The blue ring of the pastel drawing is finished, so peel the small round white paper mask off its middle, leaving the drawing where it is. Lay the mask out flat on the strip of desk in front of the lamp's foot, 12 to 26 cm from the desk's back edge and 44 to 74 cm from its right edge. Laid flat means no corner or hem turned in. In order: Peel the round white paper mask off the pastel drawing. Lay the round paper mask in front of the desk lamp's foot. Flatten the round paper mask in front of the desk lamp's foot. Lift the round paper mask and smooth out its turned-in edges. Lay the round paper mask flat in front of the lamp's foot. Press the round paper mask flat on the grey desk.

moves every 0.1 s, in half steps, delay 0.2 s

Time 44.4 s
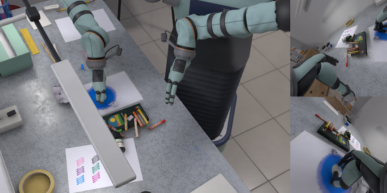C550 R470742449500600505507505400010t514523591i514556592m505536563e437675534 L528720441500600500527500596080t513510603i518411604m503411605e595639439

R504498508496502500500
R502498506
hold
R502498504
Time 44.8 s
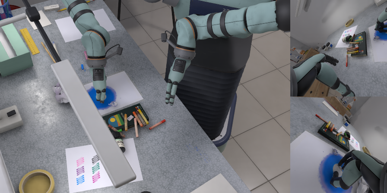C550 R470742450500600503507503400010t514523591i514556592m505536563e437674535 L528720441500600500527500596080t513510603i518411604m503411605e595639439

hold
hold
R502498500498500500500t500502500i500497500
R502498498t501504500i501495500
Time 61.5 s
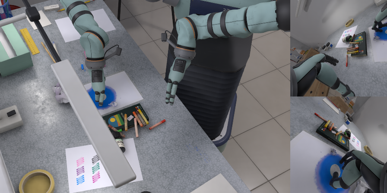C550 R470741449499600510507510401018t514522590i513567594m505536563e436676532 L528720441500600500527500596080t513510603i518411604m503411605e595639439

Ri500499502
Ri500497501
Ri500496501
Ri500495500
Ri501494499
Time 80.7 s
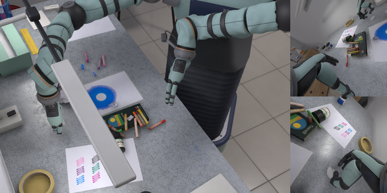C550 R440735419494594535514535408009t515524590i514555592m506537562e444690498 L528720441500600500527500596080t513510603i518411604m503411605e595639439

R500498518468500493500
R500502516472500496500
R500502512476500496500
R502500508486500498500
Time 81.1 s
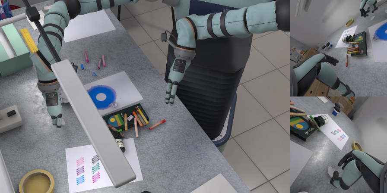C550 R440735421498599511515511402009t515524590i514555592m506537562e439692512 L528720441500600500527500596080t513510603i518411604m503411605e595639439

R502500504
hold
hold
hold
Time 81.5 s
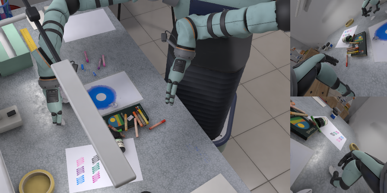C550 R439736422499600505515505401009t515524590i514555592m506537562e438692516 L528720441500600500527500596080t513510603i518411604m503411605e595639439

Rt497500504i502495501
Rt497511504i503493502
R502496502t498512504i503493502
Rt500513502i502493501
Rt500507503i500492501
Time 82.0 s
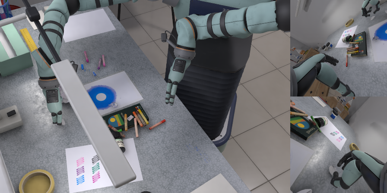C550 R439736422499600505515505401003t512528594i517550594m506537562e438692516 L528720441500600500528500596080t513510603i518411604m503411605e595639439

Rt500503503i500492501
Rt499500503i499492500
Rt499499502i499496501
Rt499499502i499499502
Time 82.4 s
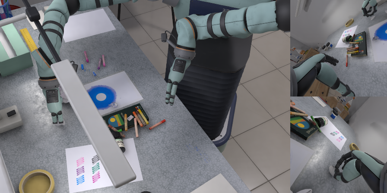C550 R439736422499600505515505401000t511535598i518543596m506537562e438692516 L528720441500600500527500596080t513510603i518411604m503411605e595639439

Ri500500503
Rt500499502i501501503
Rt500498502i501502503
Rt499494503
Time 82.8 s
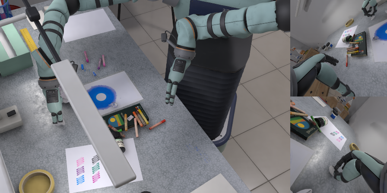C550 R439736422499600505515505401000t510533601i517543600m506537562e438692516 L528720441500600500527500596080t513510603i518411604m503411605e595639439

Ri500508504
Ri500508503
Ri500507503
Ri500503501
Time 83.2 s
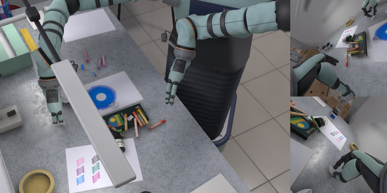C550 R439736422499600505515505401002t509528604i518549604m506537562e438692516 L528720441500600500527500596080t513510603i518411604m503411605e595639439

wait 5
Rt507503501i500496500
hold
Ri500496500
hold
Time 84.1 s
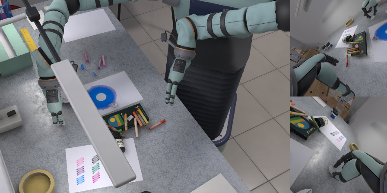C550 R439736422499600505515505401002t514529605i518550605m506537562e438692516 L528720441500600500527500596080t513510603i518411604m503411605e595639439

hold
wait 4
R500500502496508498500
R498502504494518498500
R496502504494522500500
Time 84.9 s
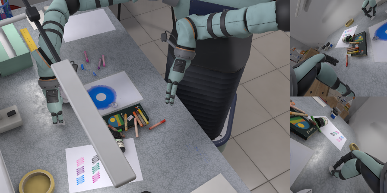C550 R439736422499600505514505401000t516530605i518548605m506537562e438692516 L528720441500600500527500596080t513510603i518411604m503411605e595639439

R496502504494522500500
R500502502496514500500
R502502502
R502500502
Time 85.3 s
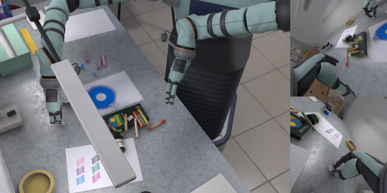C550 R438738422500600500499500400000t516530605i518548605m506537562e438692519 L528720441500600500527500596080t513510603i518411604m503411605e595639439

hold
hold
R502498500
R502500500
R502500500
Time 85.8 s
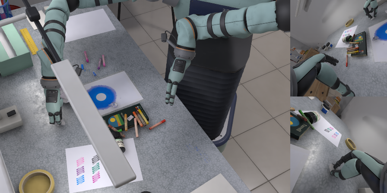C550 R438738422500600500498500400000t516530605i518548605m506537562e438692519 L528720441500600500527500596080t513510603i518411604m503411605e595639439

R502500500
R502502502t500500499
hold
R502502500t499501498
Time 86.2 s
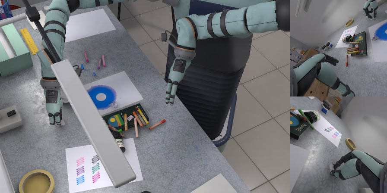C550 R438739422500600500498500400000t516530605i518548605m506537562e438692519 L528720441500600500527500596080t513510603i518411604m503411605e595639439

hold
R502502502t499501499
Rt500500501i500503501
Ri501504501
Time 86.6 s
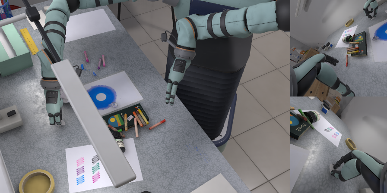C550 R438739422500600500498500400000t515531604i517547605m506537562e438693519 L528720441500600500527500596080t513510603i518411604m503411605e595639439

Ri501505501
Rt501499501i502506502
R502502502496500500500t501498501i501506502
R502500502494500500500t502496502
R504502504496500500500t502495502i500505502
Rt502495502i499501501
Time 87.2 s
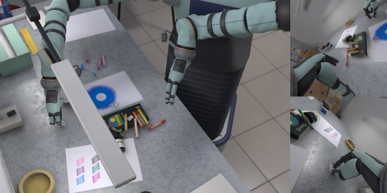C550 R438739422500600497498497400000t516531605i519550606m506537562e438693520 L528720441500600500527500596080t513510603i518411604m503411605e595639439

R502502502t501494501i499497499
Ri499496498
Rt500494499
Ri500508500
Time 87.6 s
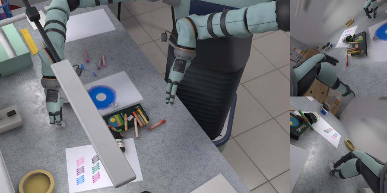C550 R438739422501600496498496400001t517530605i518549606m506537562e437693520 L528720441500600500527500596080t513510603i518411604m503411605e595639439

Rt499496499i500507500
Rt498497500i500506500
Rt497500501
Rt498500501
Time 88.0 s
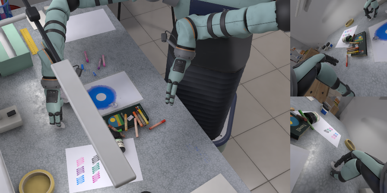C550 R438739422501600497498497400005t516528604i517554605m506537562e437693520 L528720441500600500527500596080t513510603i518411604m503411605e595639439

Rt499500501
Rt500499500
Rt501499500
Rt501499500
Rt502499500
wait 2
R502498502
R502492502
R502486500t501499501
